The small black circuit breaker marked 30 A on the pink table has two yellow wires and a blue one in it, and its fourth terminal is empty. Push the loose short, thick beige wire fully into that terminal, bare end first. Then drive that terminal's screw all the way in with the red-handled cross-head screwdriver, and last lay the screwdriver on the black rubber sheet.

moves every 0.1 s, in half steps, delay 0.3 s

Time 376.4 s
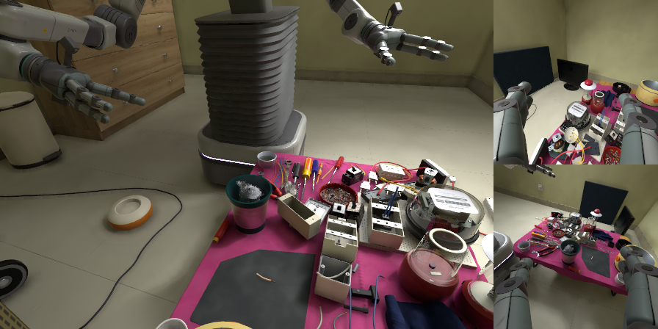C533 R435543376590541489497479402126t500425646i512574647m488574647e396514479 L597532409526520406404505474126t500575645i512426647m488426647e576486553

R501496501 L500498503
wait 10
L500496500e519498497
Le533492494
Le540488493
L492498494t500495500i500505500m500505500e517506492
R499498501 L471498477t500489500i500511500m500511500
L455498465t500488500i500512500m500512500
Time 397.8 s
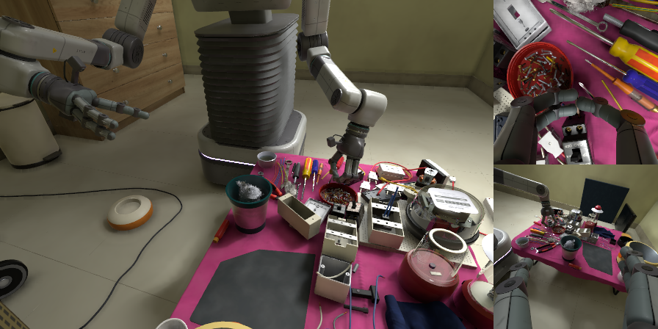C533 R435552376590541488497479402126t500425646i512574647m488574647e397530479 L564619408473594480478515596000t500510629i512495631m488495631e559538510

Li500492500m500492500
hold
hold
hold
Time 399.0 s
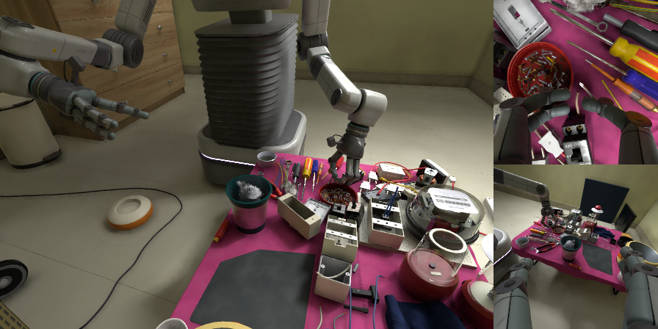C533 R435552376590541488497479402126t500425646i512574647m488574647e397530479 L564619408473594480478515596014t500516629i512485631m488485631e559538510

L503472503t500505500i500494500m500495500
L508466503t500511501i500489500m500489500
L514466503498498504500t500514500i500486500m500486500
L521472505495496507500t500510500
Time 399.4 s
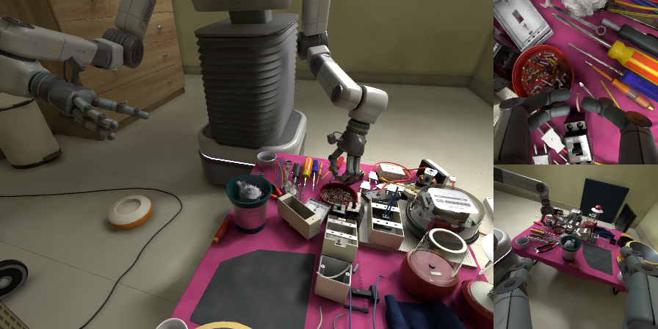C533 R435552376590541488497479402126t500425646i512574647m488574647e397530479 L564617408473594480478515596014t500517629i512485631m488485631e559538511

L525480507492492512500
L524490508489488518500
L522496507486486523500
L522502509485484528500
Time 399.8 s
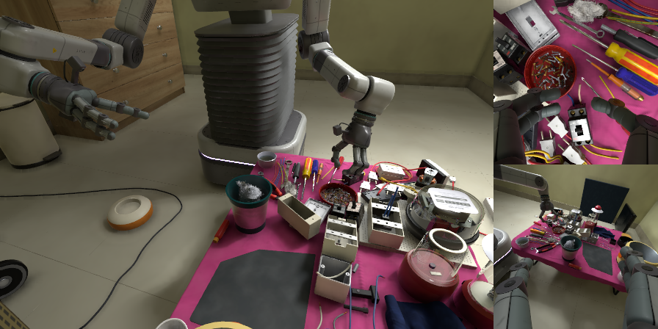C533 R435552376590541488497479402126t500425646i512574647m488574647e397530479 L567611409470593477476516596041t500530630i512471631m488471631e561536513

L522502509483482526500e490498507
L521502508486484523500e498496507
L517502506488486519500e515494508
L514500503491490514500e527492508
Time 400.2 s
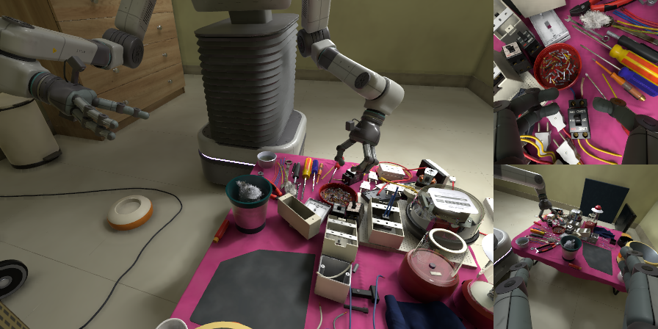C533 R435552376590541488497479402126t500425646i512574647m488574647e397530479 L572611410458584465463519591044t500531630i512470631m488470631e561535516

Le518494505
hold
L501498501499500501500
L501498501
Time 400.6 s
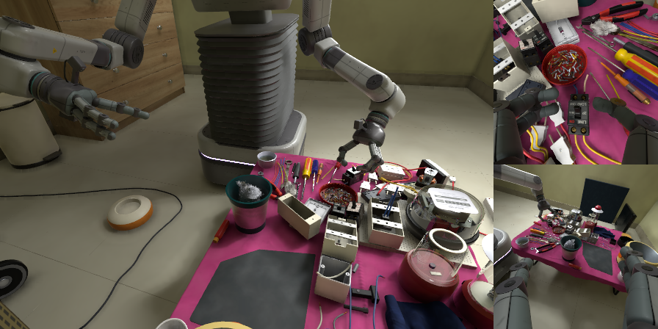C533 R435552376590541488497479402126t500425646i512574647m488574647e397530479 L575611411452575455452521585044t500531630i512470631m488470631e563533518

hold
hold
hold
L503504503
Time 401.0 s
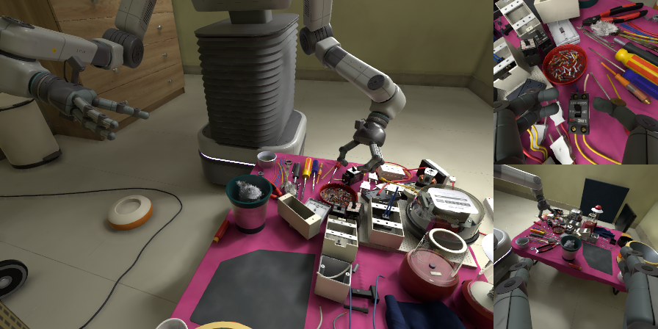C533 R435552376590541488497479402126t500425646i512574647m488574647e397530479 L575611411451574454452521585044t500531630i512470631m488470631e564533519

L504514504
L507526507501500499500
L507534507
L504532504
L501528501t500496500i500503500m500503500
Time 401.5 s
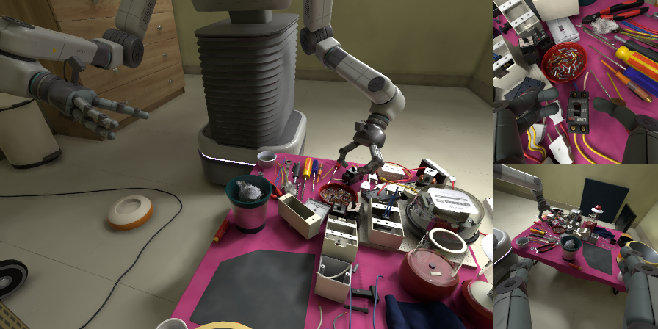C533 R435552376590541488497479402126t500425646i512574647m488574647e397530479 L576613411451575454452521585044t500531630i512470631m488470631e564533518

L500518500t500496499i500502499m500502499
L499510499t500492498i500505498m500505498
L499504501t500500499i500501500m500501500
Lt500497499i500504499m500504500
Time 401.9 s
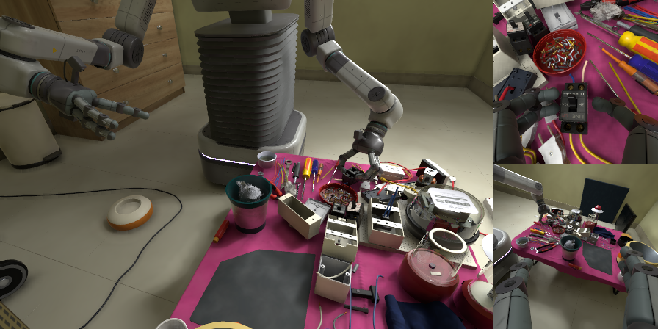C533 R435552376590541488497479402126t500425646i512574647m488574647e397530479 L577620412452575455452521585041t500529630i512471631m488471631e565534516

Lt500493498i500507498m500507499
Lt500492497m500508498
Lt500489495i500510496m500510497
L501500501t500487494i500513495m500510497
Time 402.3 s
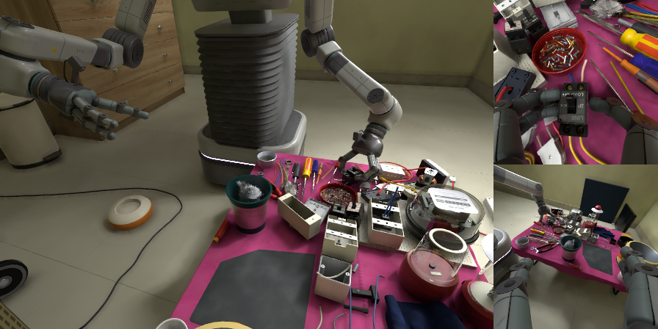C533 R435552376590541488497479402126t500425646i512574647m488574647e397530479 L576621412452575454452521585034t500525628i512475630m488474629e565534516

Lt500485493i500515495m500511497
Lt500485493m500511497
Lt500484492m500511497
hold
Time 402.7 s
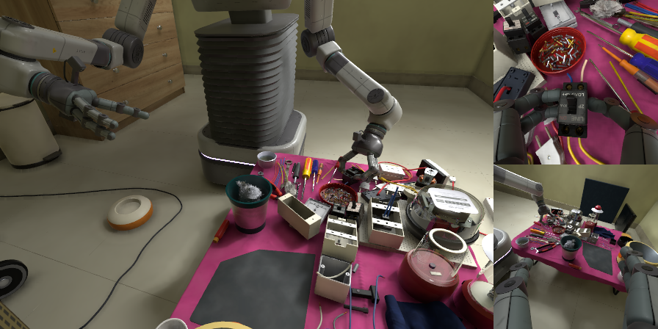C533 R435552376590541488497479402126t500425646i512574647m488574647e397530479 L576621412452575455452521585028t500523628i512476629m488478628e565534516

hold
L500494500503500503500
L500488500510500505500
L500480500518500508500t500482490i500515495m500512496
L500472500522500509500t500485492i500511497m500509498
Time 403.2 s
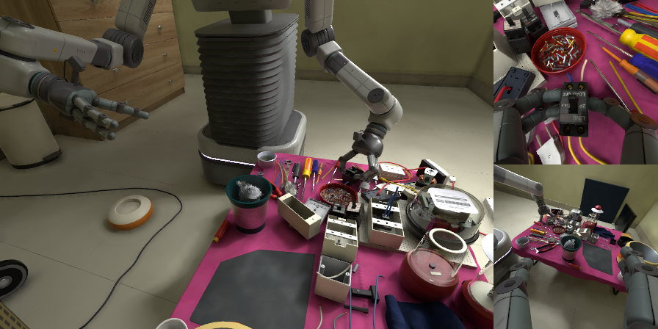C533 R435552376590541488497479402126t500425646i512574647m488574647e397530479 L576621412452575455452520586027t500523629i512477629m488479629e565534516

L500472500523500501500t500486493i500510498m500507499
L500476500523500490500t500486492i500510497m500507498
L499480501519500477500i500511496m500508497
L497482503517502468500t500484490i500513495m500510496
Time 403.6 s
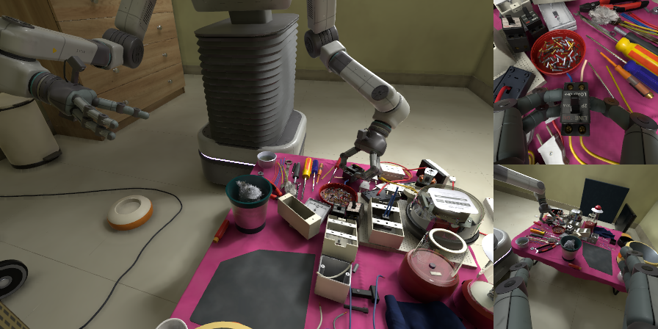C533 R435552376590541488497479402126t500425646i512574647m488574647e397530479 L576618412448577464452508587027t500523630i512478629m488480629e569535514

L496482501514502465500t500482488i500514494m500511495
L497482500513500464500m500512495
L499486501513502464500i500514494
L497486500513502464500
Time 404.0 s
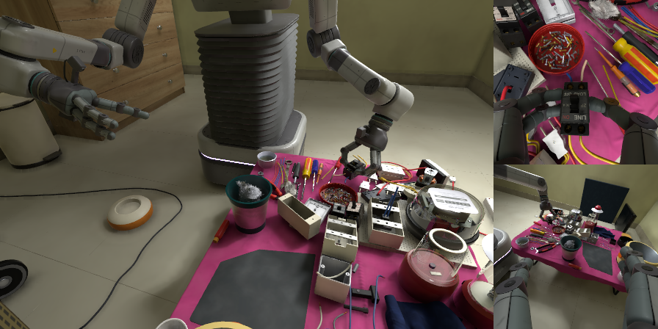C533 R435552376590541488497479402126t500425646i512574647m488574647e397530479 L576614412459588476453502588027t500523630i512478630m488479629e570534514

L497486500513504464500
L496486501513504464500
L497486500513504464500
L497486500513504464500
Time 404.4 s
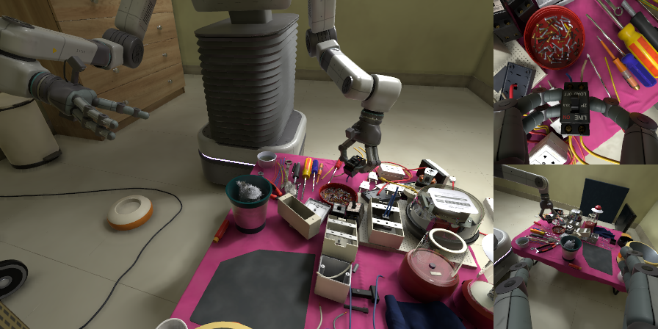C533 R435552376590541488497479402126t500425646i512574647m488574647e397530479 L576612413484598485455506589026t500523630i512478630m488480629e568535514

L499486501510504464500
L499488501510506464500
L497488503509506462500
L496488501509506462500
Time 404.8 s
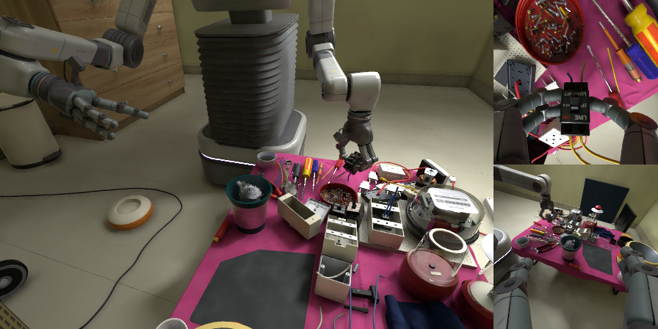C533 R435552376590541488497479402126t500425646i512574647m488574647e397530479 L576609413509599495459509591026t500523630i512478630m488480629e566537510

L497490503509506462500
L499492501509506462500
L499492501507506464500
L497494503507508464500t500481487i500514495m500511496
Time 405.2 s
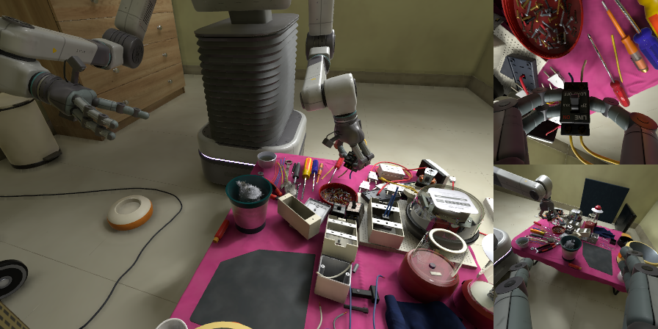C533 R435552376590541488497479402126t500425646i512574647m488574647e397530479 L576607413535594500466513593026t500523630i512478630m488480629e566538507

L497498503506508462500
L497500503506508462500
L499502501503508462500
L500504503504508463500
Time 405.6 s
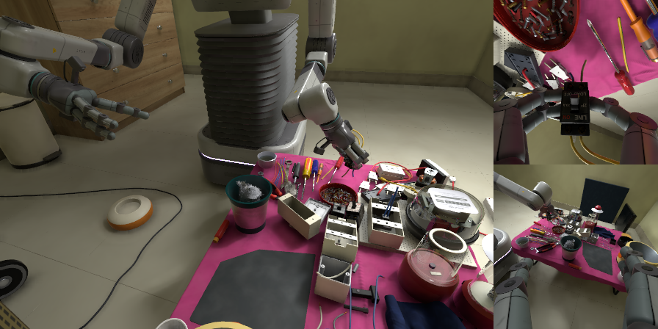C533 R435552376590541488497479402126t500425646i512574647m488574647e397530479 L576606413559581503474516595026t500523630i512478630m488480629e566540502

L500504503503508465500
L500502503503506468500
L499502501502504476500
L499500501502504485500
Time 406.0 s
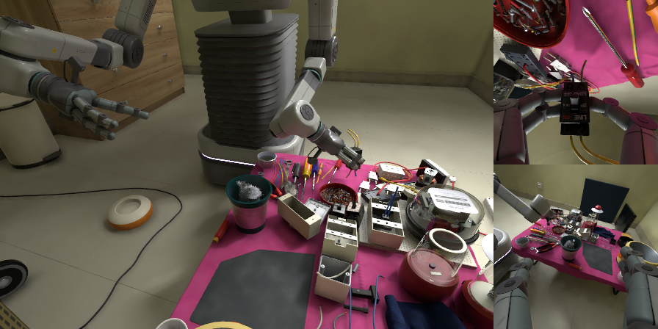C533 R435552376590541488497479402126t500425646i512574647m488574647e397530479 L577606414579561501485518597026t500522630i512478630m488479629e565542497

hold
hold
hold
hold
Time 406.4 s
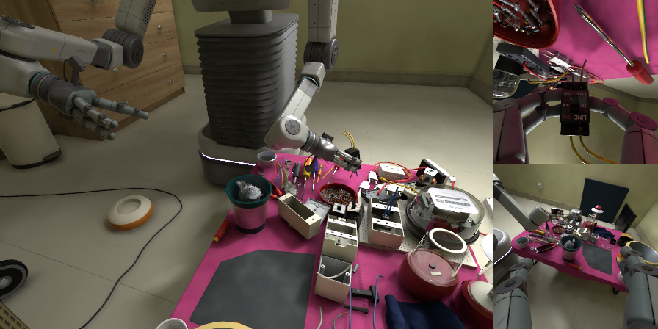C533 R435552376590541488497479402126t500425646i512574647m488574647e397530479 L577607414589546499492519598026t500522630i512478630m488479629e564543492

hold
L500500503
hold
L501498501499500499500
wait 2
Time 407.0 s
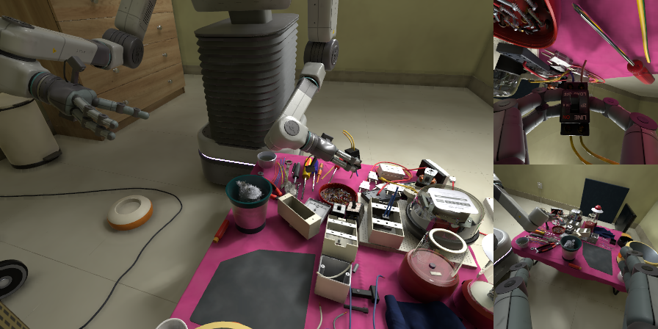C533 R435552376590541488497479402126t500425646i512574647m488574647e397530479 L577607414589545498492519598026t500522630i512478630m488479629e564543492

Lt500481486i500513496m500511497
L499500501
L499502501
L500504500
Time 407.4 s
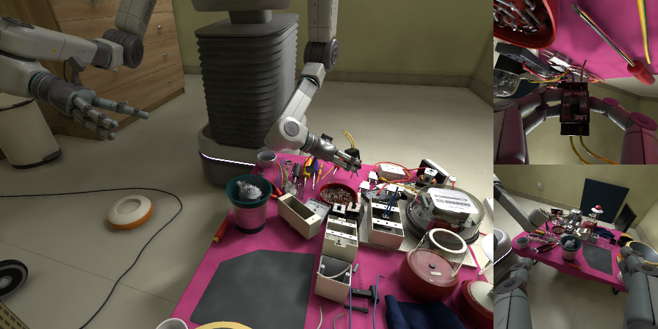C533 R435552376590541488497479402126t500425646i512574647m488574647e397530479 L577607414590544498492519598026t500522630i512478630m488479629e564543492

L501504501
L501502501
L499502501
L500502500
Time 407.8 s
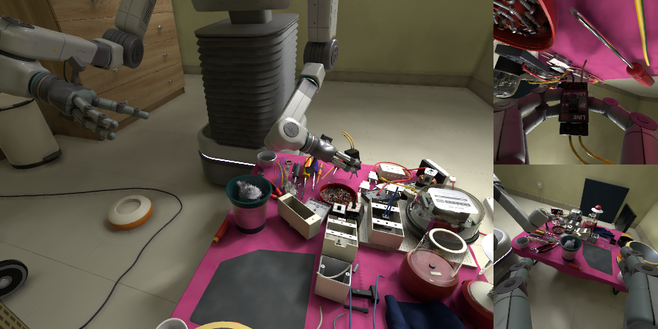C533 R435552376590541488497479402126t500425646i512574647m488574647e397530479 L577608414590544498492519598027t500522630i512477631m488479630e564543492

hold
L500498500
hold
hold
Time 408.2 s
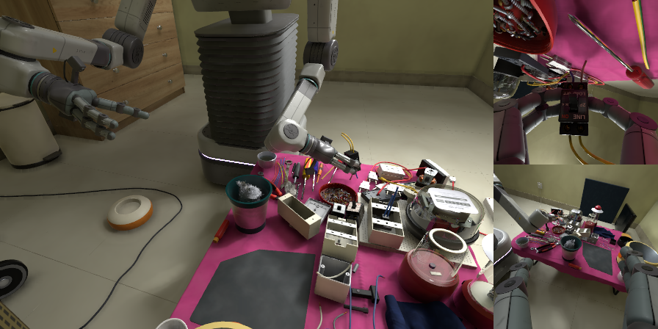C533 R435552376590541488497479402126t500425646i512574647m488574647e397530479 L577609414590544498492519598027t500522630i512477631m488479630e563543492

hold
hold
hold
hold
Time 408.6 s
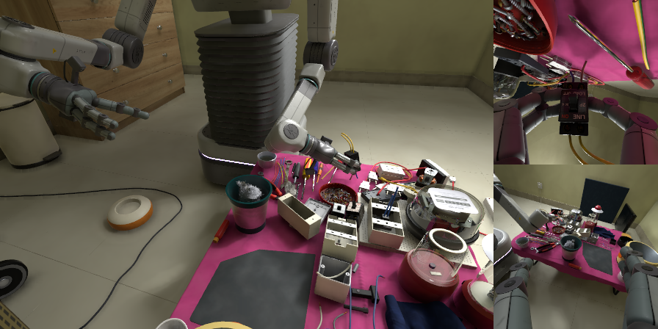C533 R435552376590541488497479402126t500425646i512574647m488574647e397530479 L577609414590544498492519598027t500522630i512477631m488479630e563543492

L501496501500498506500
L501496501501498513500
L503498500500500521500
L506498500502500528500
L504498499503500530500
L503498500501500531500
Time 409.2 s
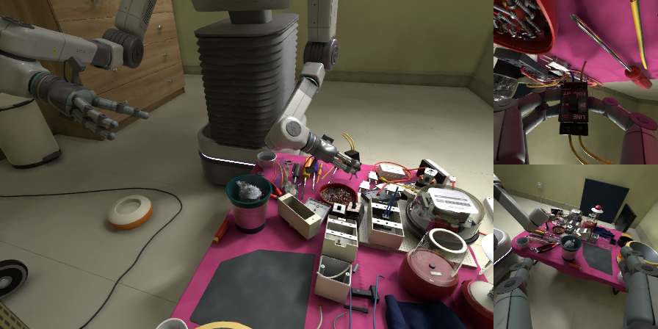C533 R435552376590541488497479402126t500425646i512574647m488574647e397530479 L577609414587550499491518598027t500522630i512477631m488479630e564543493

L503500500502500528500
L504500502500500524500
L503500500501500516500
L501500501501500507500
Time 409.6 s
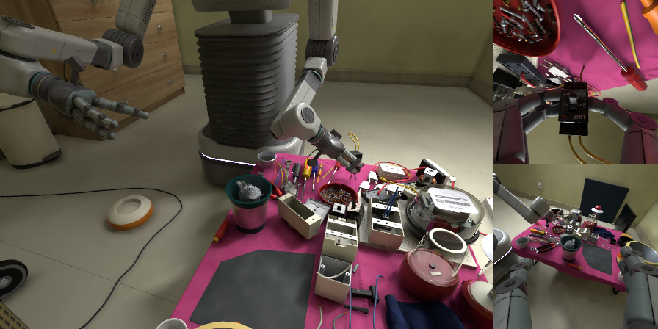C533 R435552376590541488497479402126t500425646i512574647m488574647e397530479 L577609414574567500487515598026t500522629i512477631m488479630e566541497

hold
hold
hold
L501502501
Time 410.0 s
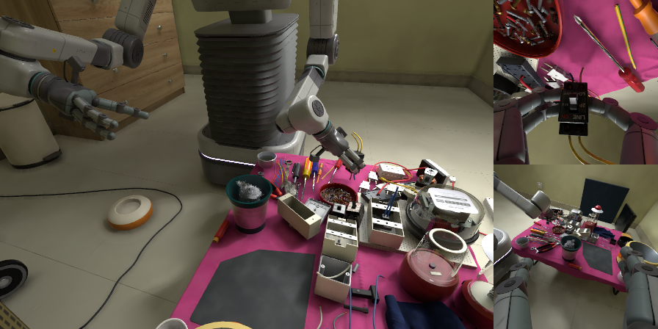C533 R435552376590541488497479402126t500425646i512574647m488574647e397530479 L577609414567574500486512598026t500522629i512477631m488479630e567540500

L501506501
L501510501
L501510501
L501512501
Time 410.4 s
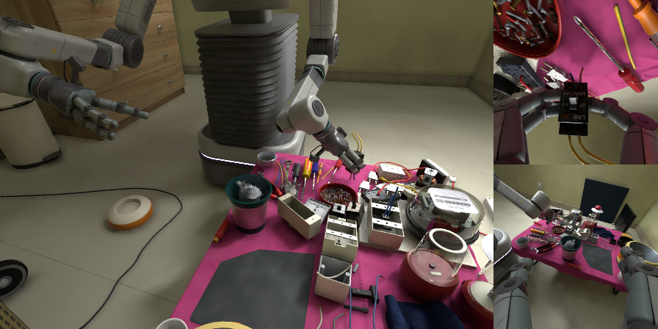C533 R435552376590541488497479402126t500425646i512574647m488574647e397530479 L577609414567574500486512598026t500522629i512477631m488479630e567540500

L501514501
L500514503
L500514503
L500514503
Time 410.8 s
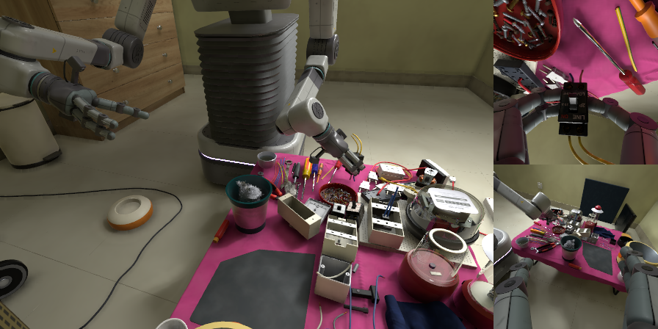C533 R435552376590541488497479402126t500425646i512574647m488574647e397530479 L577611414567574500486512598026t500522629i512477631m488478630e567541500

L500518503
L501520504
L501520504t500483489i500515494m500514496
L501498501t500485493i500516492m500516494
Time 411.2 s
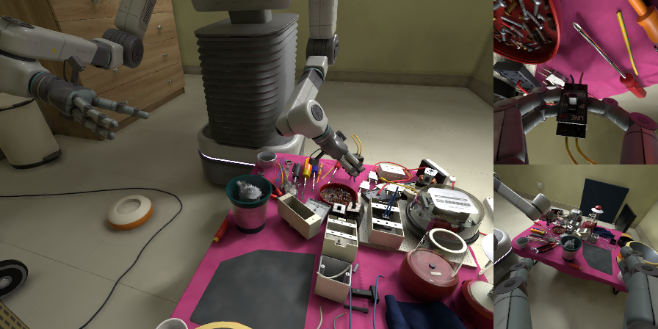C533 R435552376590541488497479402126t500425646i512574647m488574647e397530479 L577612413568574500486513598026t500521628i512477631m488477630e566541499

hold
R501496501 L504496502
Lt500483491i500514494m500514495
hold
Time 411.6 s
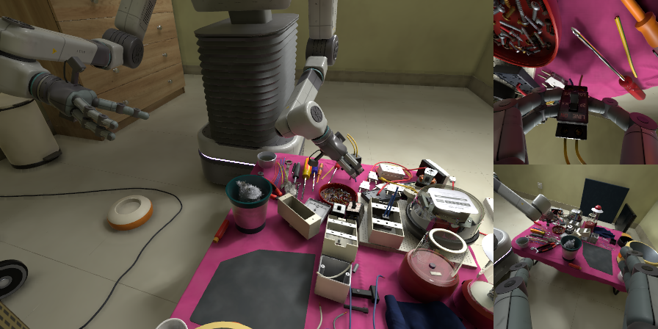C533 R435552376590541489497479402126t500425646i512574647m488574647e397530479 L577613413567574501486512598026t500521629i512478630m488478630e566541499

hold
L501494501
L503488503499500501500
L501480501498498507500
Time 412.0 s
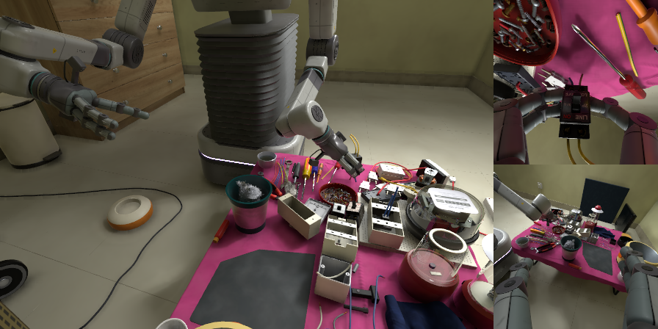C533 R435552376590541488497479402126t500425646i512574647m488574647e397530479 L577613413567574500486512598026t500522629i512479630m488478630e566541499

L501478501497494514500t500483489i500513495
L500480500496490522500
L500486500496490531500
L500488500494488535500
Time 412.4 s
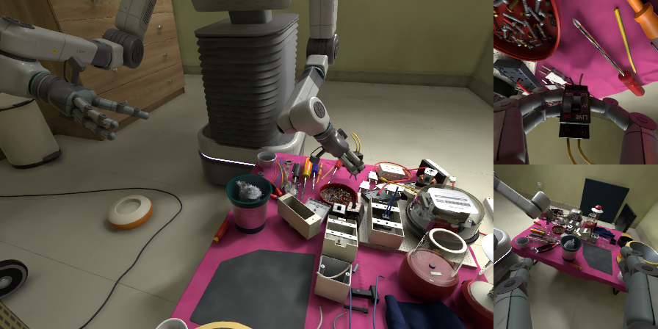C533 R435552376590541488497479402126t500425646i512574647m488574647e397530479 L577610414565576500484513598026t500522629i512479630m488478630e567540500

L501492501493488536500
L500492500493488536500
L501492501493488536500
L500494500491490535500
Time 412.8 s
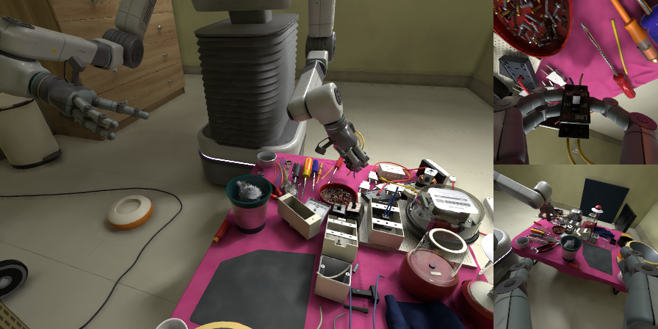C533 R435552376590541488497479402126t500425646i512574647m488574647e397530479 L577608414546589502474512596026t500522629i512479630m488478630e566539504

L501496501489490535500
L501500501487490536500
L501502501487490536500
L501502501486490535500
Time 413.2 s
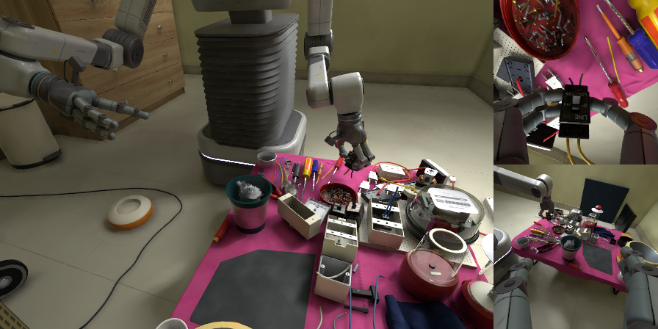C533 R435552376590541488497479402126t500425646i512574647m488574647e397530479 L576608413522598499464509593026t500522629i512479630m488478630e564538508

L500500503486490535500
L500502503486492535500t500482488i500512496m500513495
L501504501487492536500
L501506504486492535500
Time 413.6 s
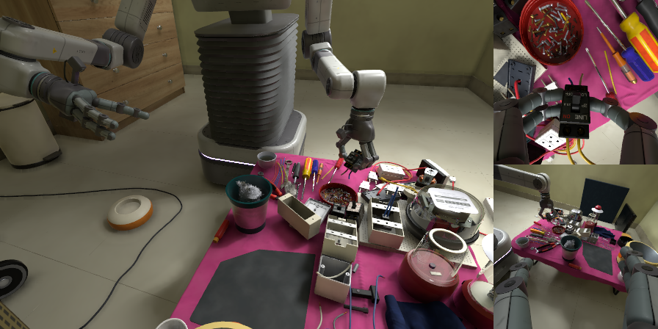C533 R435552376590541488497479402126t500425646i512574647m488574647e397530479 L576609413497599490455507589026t500522629i512479630m488478630e563536512

L501506504484494533500
L500508503484496533500
L501512501483496535500
L500514503480494534500
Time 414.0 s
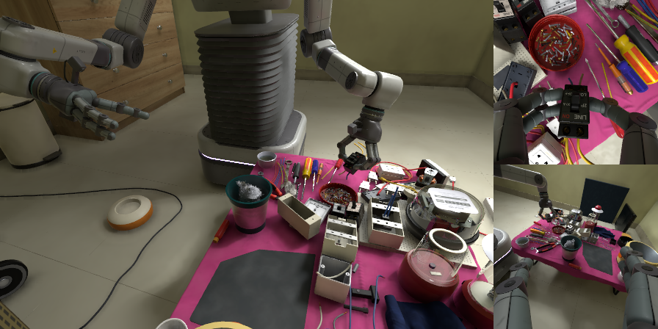C533 R435552376590541488497479402126t500425646i512574647m488574647e397530479 L575610414473594480449504586026t500521629i512478631m488478630e563535515

L500512503480496534500
L500512503482496533500
L501512501483496532500
L500516503486496526500
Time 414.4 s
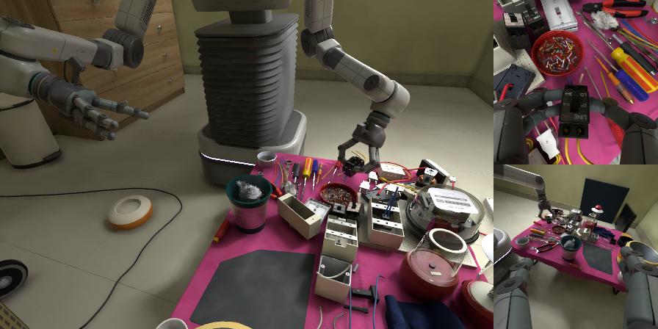C533 R435552376590541488497479402126t500425646i512574647m488574647e397530479 L575613413452581467445502584026t500521629i512478631m488478630e565534516

L499516501489498518500
L499512501494500508500
L500508500497500503500
hold
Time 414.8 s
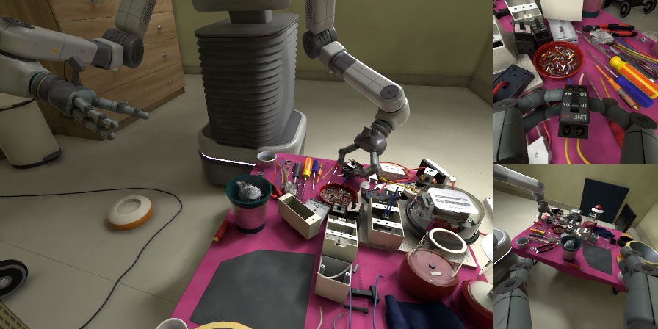C533 R435552376590541488497479402126t500425646i512574647m488574647e397530479 L574616414438566457443499582026t500521629i512478631m488478630e566535514

hold
hold
hold
hold
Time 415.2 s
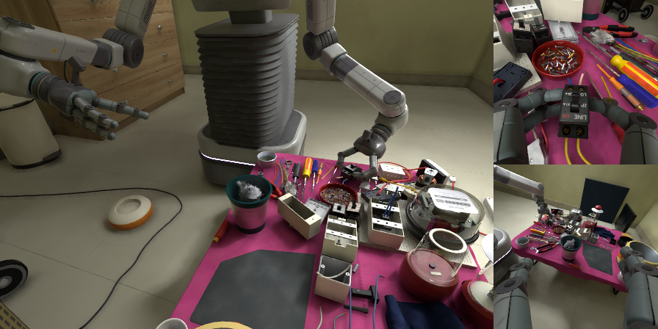C533 R435552376590541488497479402126t500425646i512574647m488574647e397530479 L574618413436563456443499582026t500521629i512478631m488478630e567536512

L499500501
L500504500
L500506500t500482487i500512497
L500506500
L499506501501500501500
L499496501500500500500
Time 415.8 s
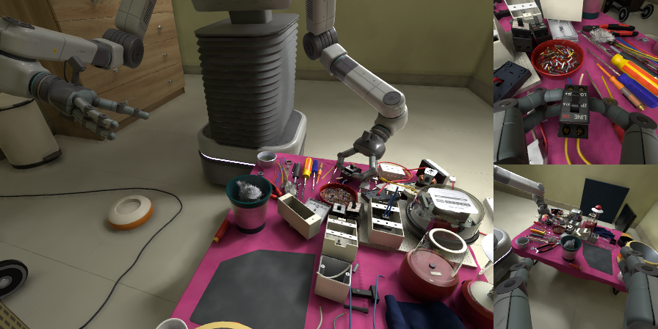C533 R435552376590541488497479402126t500425646i512574647m488574647e397530479 L574619413436563456443499582026t500521629i512478631m488478630e567536512

L500496503501500501500
hold
hold
hold
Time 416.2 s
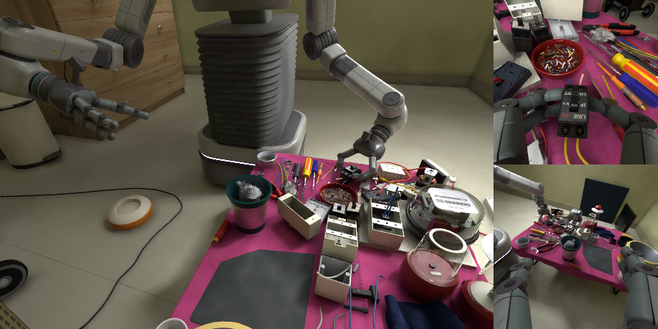C533 R435552376590541488497479402126t500425646i512574647m488574647e397530479 L574619413437564456443500582026t500521629i512478632m488478630e567536512

hold
Lt500487492i500509497m500510496
Lt500496498i500503499m500503499
Lt500501500i500499500m500499500
Lt500501500i500499500m500499500
Lt500502500i500498500m500498500
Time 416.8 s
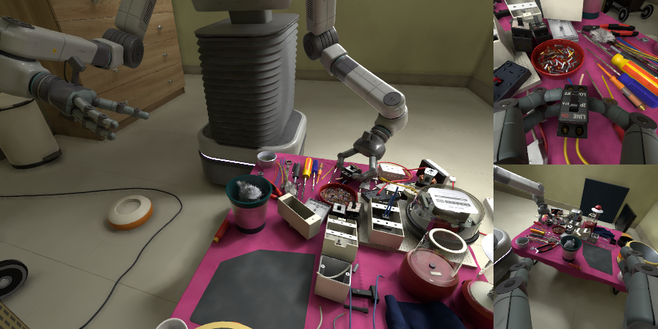C533 R435552376590541488497479402126t500425646i512574647m488574647e397530479 L574619413436563456443499582026t500521629i512478632m488478630e567536511

Lt500502500i500498500m500498500
Lt500507501i500494500m500494500
Lt500507500i500496499m500493500
Lt500504500m500493500
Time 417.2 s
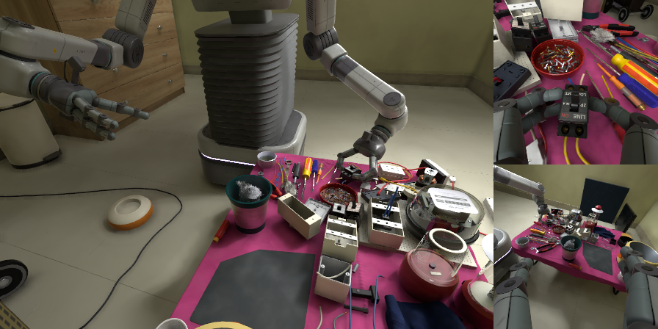C533 R435552376590541488497479402126t500425646i512574647m488574647e397530479 L574619413436563456443499582030t500523629i512476632m488476631e567536511

hold
Lm500497499
L499498501
L499496501m500500499
